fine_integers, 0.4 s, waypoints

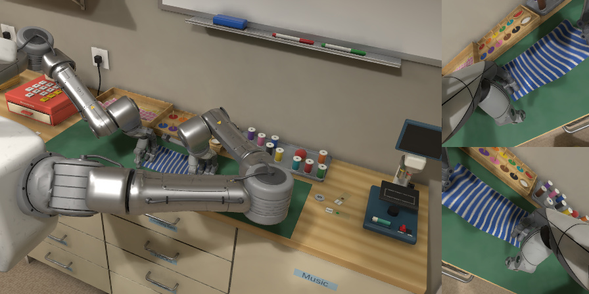R 529 -299 36, -17 1 -99, 98 -4 -17, 45, tips 14 20 134, 25 80 135, 6 81 135, -11 82 131. L 530 -101 36, -17 0 -99, -98 -3 17, 45, tips 14 -20 134, 24 -80 135, 6 -81 135, -11 -82 131. Base. Camera -387 -719 851, 77 30 -56, 40 -91 7
52889,-29907,3584,-21705,-20903,1791,4463,1360,2011,13378,2471,8049,13496,615,8141,13527,-1149,8186,13139,53031,-10088,3561,21619,-21012,-1847,4454,1356,-1996,13394,2431,-8009,13495,649,-8132,13475,-1146,-8162,13114,0,0,0

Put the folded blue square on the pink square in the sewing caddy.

57096,-29576,6200,-21612,-21722,1161,4518,1343,2007,13374,2471,8149,13496,696,8061,13604,-1146,8188,13136,57155,-9990,6172,21505,-21817,-1148,4494,1345,-1933,13426,2492,-8101,13497,650,-8150,13479,-1142,-8141,13129,4,-25,-3
